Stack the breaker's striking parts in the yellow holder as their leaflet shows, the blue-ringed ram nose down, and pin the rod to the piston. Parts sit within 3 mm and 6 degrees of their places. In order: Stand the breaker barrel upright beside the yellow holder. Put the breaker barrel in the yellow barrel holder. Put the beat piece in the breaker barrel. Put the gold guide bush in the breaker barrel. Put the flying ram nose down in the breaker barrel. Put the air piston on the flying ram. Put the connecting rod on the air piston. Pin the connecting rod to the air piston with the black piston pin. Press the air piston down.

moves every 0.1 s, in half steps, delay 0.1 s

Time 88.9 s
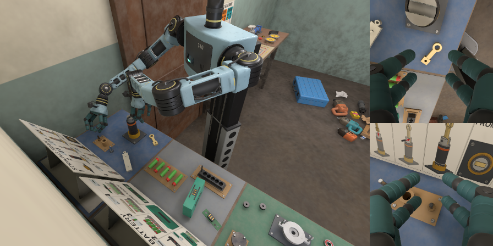C544 R384684428478561424404501528028t519478631i519522631m481523631r481478631e451627519 L451668434500600500553500585042t518529631i519471631m481471631r481529631e491592372

L542566489500582500500t500502500i500498500m500498500r500502500
L540586489500574500500t500501500
L535600492500564500500
L525594495500548500500
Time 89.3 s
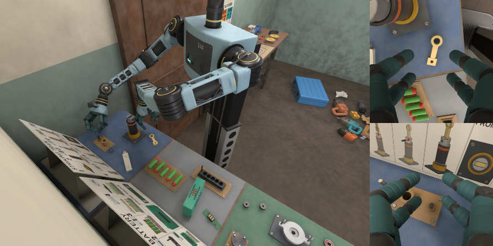C544 R384684428478562424404501528028t519478631i519522631m481523631r481478631e451627519 L457681432500600500584500554045t518531631i519470631m481469631r481531631e493597371

L514574498500532500500
L508542499
L504520499
hold
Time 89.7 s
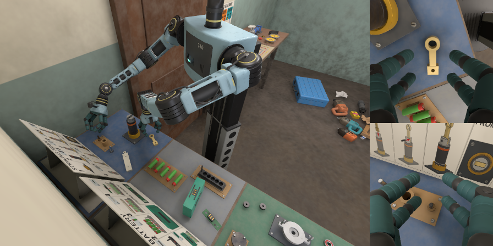C544 R384684428478562424404501528028t519478631i519522631m481523631r481478631e451627518 L458691432500600500591500542045t518531631i519469631m481469631r481531631e493602373

hold
hold
L504508499t500499500i500501500m500501500r500499500
L506520497500498500500i500502500
L509538495500496500500t500495499i500509498m500508498r500492498
